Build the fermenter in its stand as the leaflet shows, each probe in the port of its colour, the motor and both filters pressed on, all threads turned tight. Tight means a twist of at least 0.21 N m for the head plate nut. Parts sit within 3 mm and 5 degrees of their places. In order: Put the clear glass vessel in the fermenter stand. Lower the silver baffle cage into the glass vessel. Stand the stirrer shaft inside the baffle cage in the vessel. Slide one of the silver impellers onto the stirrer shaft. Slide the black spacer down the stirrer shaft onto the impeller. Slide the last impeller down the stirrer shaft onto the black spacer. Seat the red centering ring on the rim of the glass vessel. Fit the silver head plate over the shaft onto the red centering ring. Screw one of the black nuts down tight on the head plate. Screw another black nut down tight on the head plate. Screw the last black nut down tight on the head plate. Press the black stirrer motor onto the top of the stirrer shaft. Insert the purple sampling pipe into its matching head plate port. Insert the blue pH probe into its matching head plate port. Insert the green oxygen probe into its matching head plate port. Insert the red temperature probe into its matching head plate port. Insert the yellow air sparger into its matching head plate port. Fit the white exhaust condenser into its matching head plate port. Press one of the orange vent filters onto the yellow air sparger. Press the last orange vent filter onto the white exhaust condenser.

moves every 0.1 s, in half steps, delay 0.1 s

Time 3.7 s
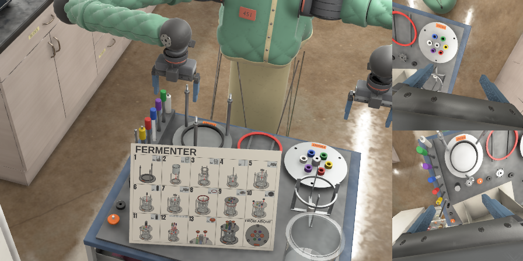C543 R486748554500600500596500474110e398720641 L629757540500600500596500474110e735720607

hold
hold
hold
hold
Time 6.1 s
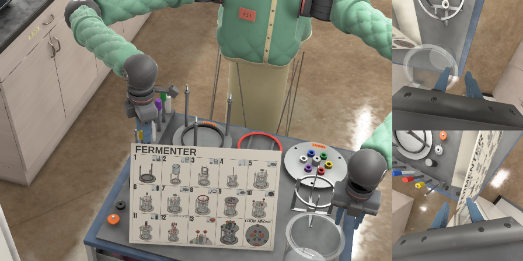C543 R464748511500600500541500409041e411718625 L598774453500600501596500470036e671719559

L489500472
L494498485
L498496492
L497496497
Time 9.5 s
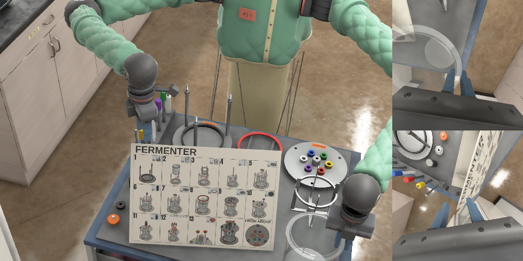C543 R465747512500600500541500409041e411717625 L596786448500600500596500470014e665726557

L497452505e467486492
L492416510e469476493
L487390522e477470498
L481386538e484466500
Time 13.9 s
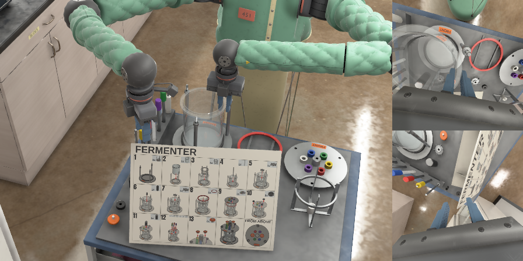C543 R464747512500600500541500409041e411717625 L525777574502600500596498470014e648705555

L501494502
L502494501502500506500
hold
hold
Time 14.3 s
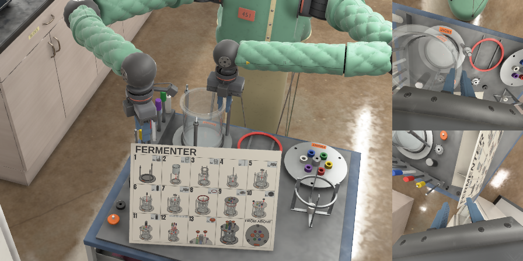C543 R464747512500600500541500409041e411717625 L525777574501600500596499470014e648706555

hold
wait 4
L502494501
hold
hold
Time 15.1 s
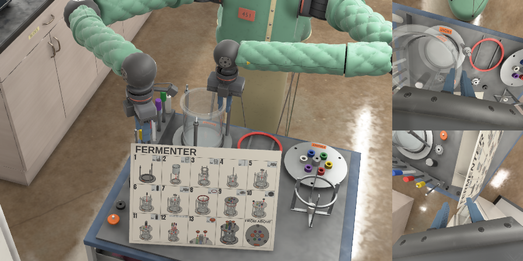C543 R464747512500600500541500409041e411717625 L525778574501600500596499470014e648706555

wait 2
L501494502
L502498501502500506500
L503504503502500508500
L503504503e504512499
L502504501502500506500e498510499
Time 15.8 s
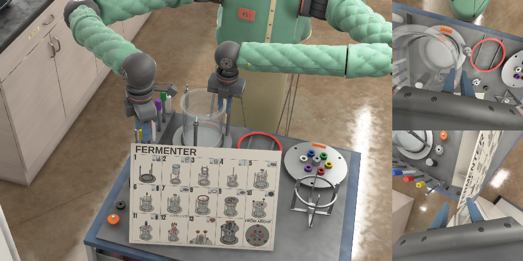C543 R464747512500600500541500409041e411717625 L525779574499600500596501471014e649707555

L501502502e499516498
L503504503e501520498
L503504503e495520497
L502504501e495518497
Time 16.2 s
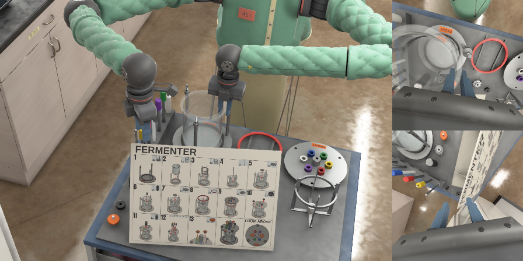C543 R464747512500600500541500409041e411718625 L525781574498600501596502471014e650708555

L502504501e495520497
Le499520498
hold
hold
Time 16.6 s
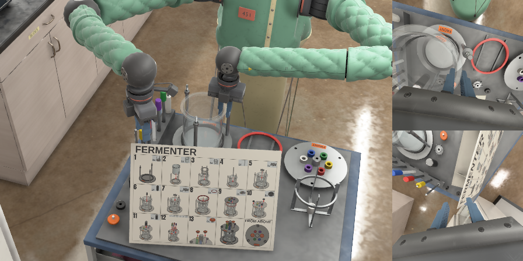C543 R464747512500600500541500409041e411717625 L525783574498600501596502470014e650708555

hold
L502494501
hold
hold
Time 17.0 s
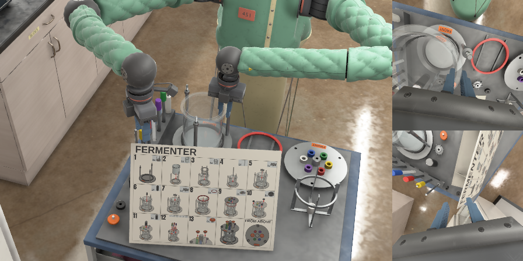C543 R464747512500600500541500409041e411717625 L525783573498600501596502471014e650709555

hold
L502494501
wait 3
L502498501500500500514
hold
hold
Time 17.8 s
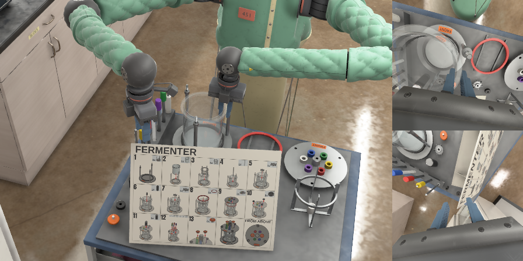C543 R464747512500600500541500409041e411717625 L525783573498600501596502470018e650709555

hold
L503496503
L501484504498500501500
L501466502
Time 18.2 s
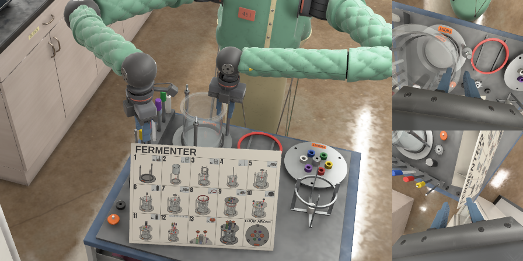C543 R464747512500600500541500409041e411717625 L525782573498600501596502471028e650708555

L504440499
L509416494
L529426470500498500500e530476513
L553456441e553494515
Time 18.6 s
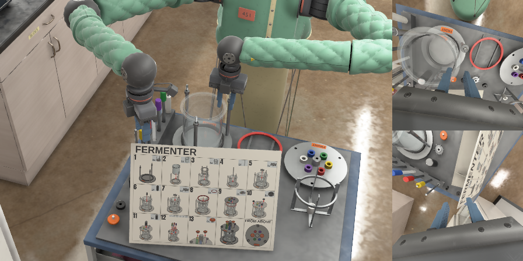C543 R464747512500600500541500409041e411717625 L526771573498600500595502470028e652703557

L569484422500496500500e561518513
L574500417499496498497e559526512
L573506415499496498500e555524513
L570508418499496498500e549522512
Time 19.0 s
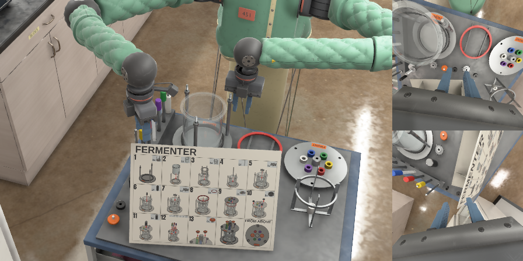C543 R464747512500600500541500409041e411717625 L539766557498600500596502473028e666703560

L568506418498496499500
L568504418498496499500
L570504418500496500500
L571504415500496500500e529520509
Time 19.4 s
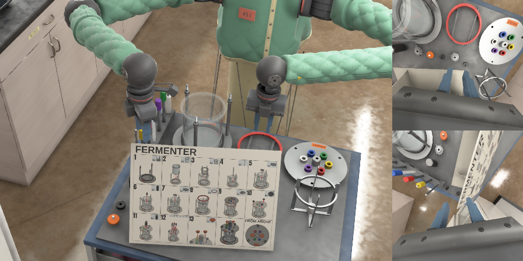C543 R464747512500600500541500409041e411717625 L553768538499600500597501476025e678707564

L569506416498496499500e520514507
L570506418498496499497e516518504
L568508420499496498497e513520503
L568510418499496498500e506522498
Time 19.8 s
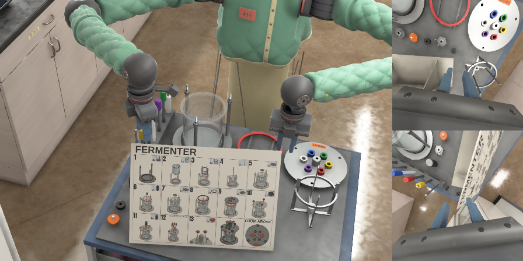C543 R464747512500600500541500409041e411717625 L569770518499600500598501479025e686710567

L564518421498496499500e501524496
L558524429498496499500e497520495
L550522439
L539516453499498498500
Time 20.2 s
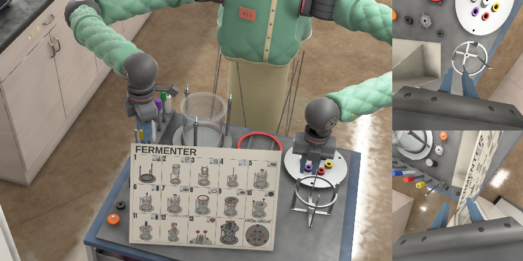C543 R465747512500600500541500409041e411717625 L583774500500600500598500482022e690714569

L527508468
L516504481498498501500
L508502492
L504500499
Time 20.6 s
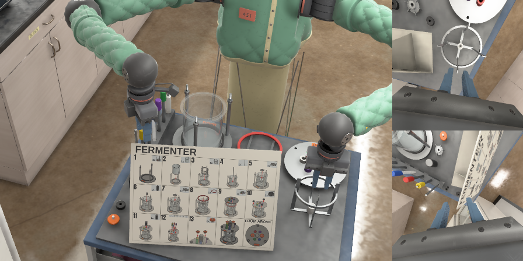C543 R465747512500600500541500409041e411717625 L589777492500600500599500483022e691716569

hold
L499496502
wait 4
L497496503
L495496503
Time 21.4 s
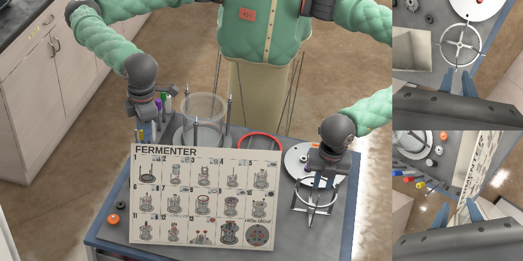C543 R465747512500600500541500409041e411717625 L590778491500600500599500483022e691716569

hold
hold
L499498502
L499512502
L499528502
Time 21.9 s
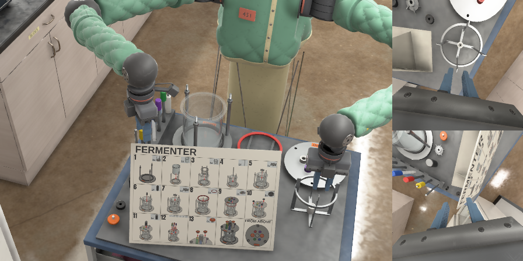C543 R465747512500600500541500409041e411717625 L589778491500600500599500483022e691716569

L499540504e479520485
L499544502e479522485
L499538502e479524485
L499528504e479522485
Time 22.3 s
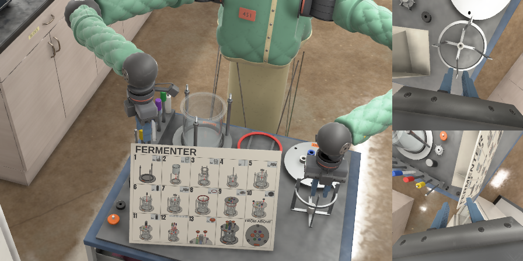C543 R465747512500600500541500409041e411717625 L589788491500600500599500483022e691720568

L499510504e480512487
hold
hold
L499496502500500500478
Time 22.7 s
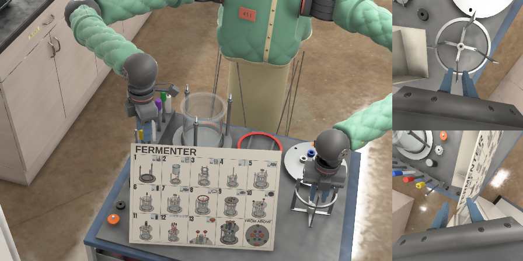C543 R465747512500600500541500409041e411717625 L589791491500600500599500483022e691721568

hold
hold
hold
hold
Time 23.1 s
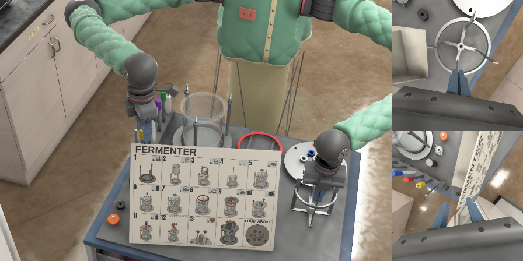C543 R465747512500600500541500409041e411717625 L589791491500600500599500483002e691721568

hold
L499476504
L497454505
L485430514
L470416526e472472489
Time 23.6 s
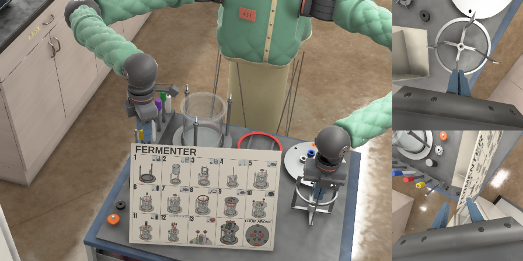C543 R465747512500600500541500409041e411717625 L589787491500600500599500483002e691720568

L449422544500502500500e465468486
L435438558500504500500e458474482
L426450567e455484479
L424450567502504499500e451482478
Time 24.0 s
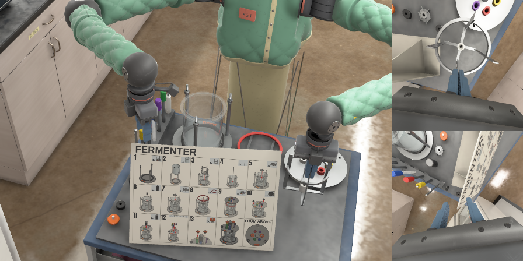C543 R464747512500600500541500409041e411717625 L578770502500600499598500481002e686711567

L426454565e446482477
L424452567500504500500e443476478
L426452567
L425452569500504500500
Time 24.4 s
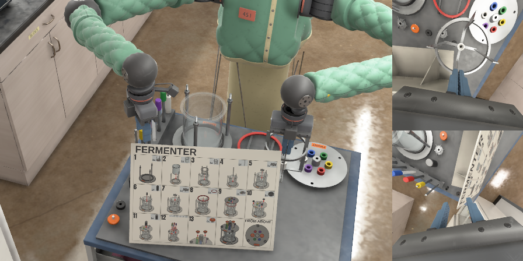C543 R464747512500600500541500409041e411717625 L564762514500600499598499479002e680706565

L424452567502504499500
L424452565502504499500e433476480
L426454567e434472484
L428454566500504500500e434476484
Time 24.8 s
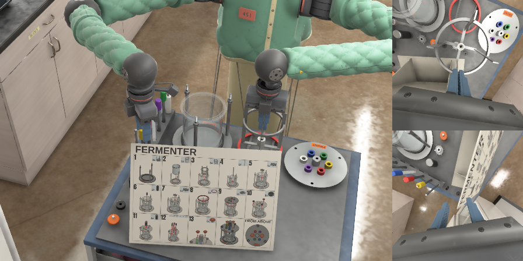C543 R464747512500600500541500409041e411717625 L547753529501600500597499477002e669700562

L428452566e430478485
L428456566501502502500e429476488
L425462569500504500500
L424466567502504499500
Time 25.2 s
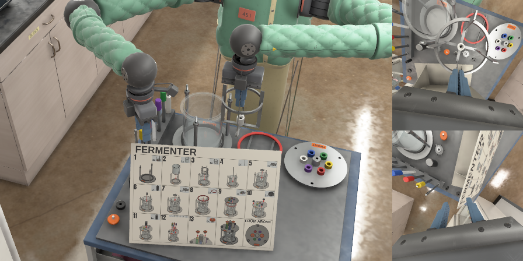C543 R464747512500600500541500409041e411717625 L529742545500600499597500474002e652690561

L423470570502504499500
L425474569500504500500e419486492
L432484565501504502500e424488495
L440494557e431496495
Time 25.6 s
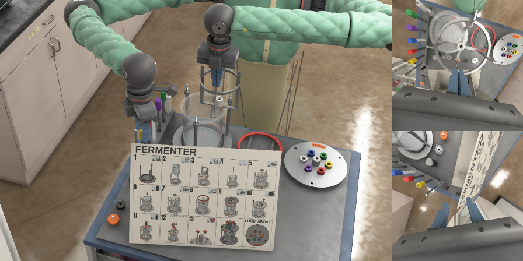C543 R464747512500600500541500409041e411717625 L514738558501600499596499472002e640687560

L462516539500502500500
L483532521
L498530507
L503518503
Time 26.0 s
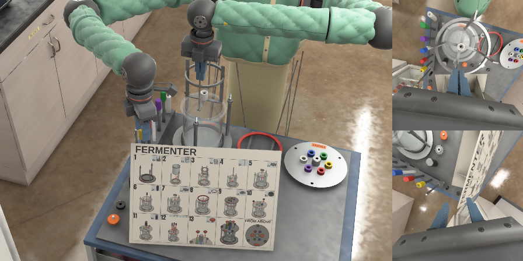C543 R464747512500600500541500409041e411717624 L504741567501600499596499470002e631686560

L503508503
L501502504502500499500
hold
hold
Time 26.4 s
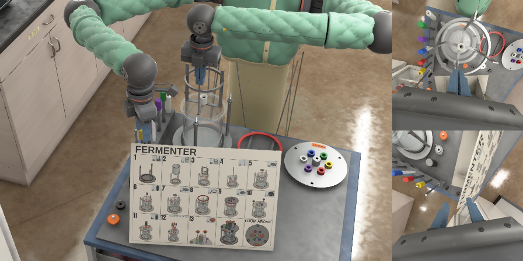C543 R464747512500600500541500409041e411717625 L504745567501600499595499470002e630688559

hold
hold
hold
hold
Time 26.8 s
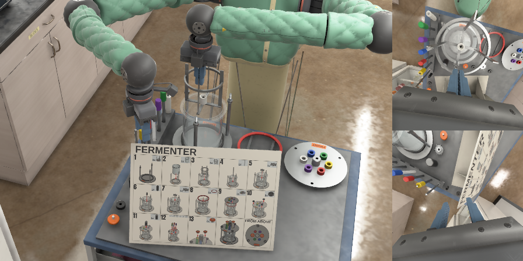C543 R464747512500600500541500409041e411717625 L504745567501600499595499470002e630688559

L505496503
L509496502
hold
hold
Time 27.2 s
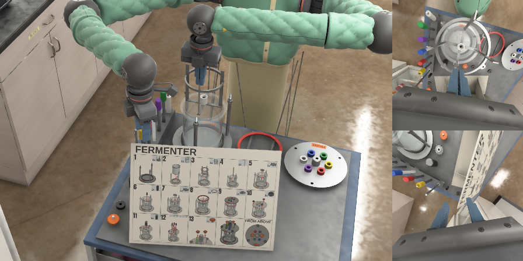C543 R464747512500600500541500409041e411717625 L504745567501600499595499470002e630688559

hold
L502496501
L502500501
L503504503502500501500
L503506503
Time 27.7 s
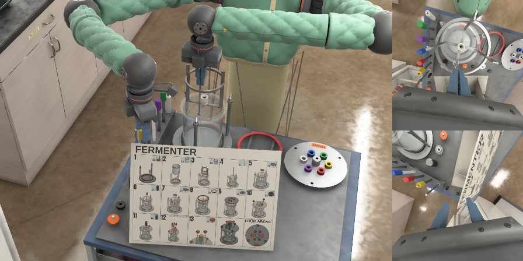C543 R464747512500600500541500409041e411717625 L505745567501600500596499470002e631688559

L502508501
L502508501
L503506503
L503506503
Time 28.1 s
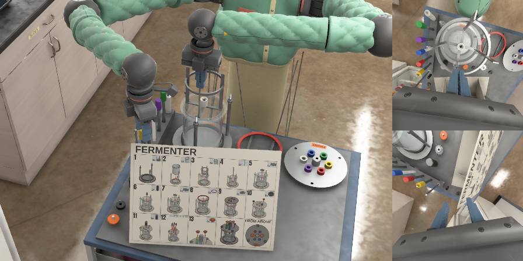C543 R464747512500600500541500409041e411717625 L505748567500600500596500470002e631690558

hold
hold
hold
L502514501e490514494
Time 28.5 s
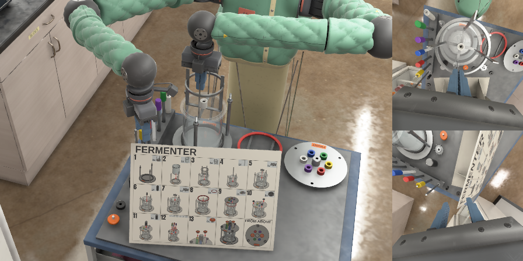C543 R464747512500600500541500409041e411717625 L505749567500600500596500470002e631691558

L502534501
L503554503
L503570503
L504578501e488550485
